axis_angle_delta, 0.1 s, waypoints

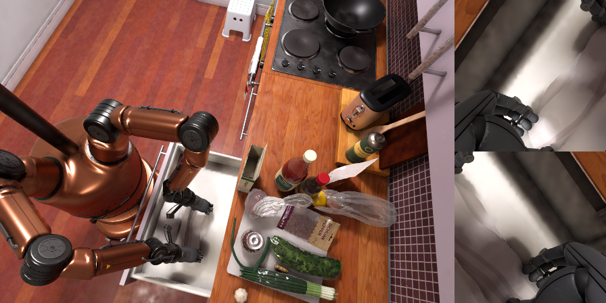R 507 192 735, 1 1 -100, 65 76 1, 32, tips 13 17 104, 18 62 105, 3 62 105, -10 63 102. L 381 307 734, 1 0 -100, -73 -68 -1, 33, tips 13 -17 104, 18 -62 105, 3 -62 105, -10 -63 102. Camera 549 261 1833, -29 24 -93, 52 85 6

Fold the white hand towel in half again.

right position: 0.0 0.0 -0.3; rotation: -0.74 0.66 0.12 0.2; gripper: 3.3; thumb: 0.0 0.0 0.0; index: 0.0 0.0 0.0; middle: 0.0 0.0 0.0; ring: 0.0 0.0 0.0
left position: 0.0 0.0 -0.3; rotation: -0.41 0.89 0.21 0.3; gripper: 3.3; thumb: 0.0 0.0 0.0; index: 0.0 0.0 0.0; middle: 0.0 0.0 0.0; ring: 0.0 0.0 0.0
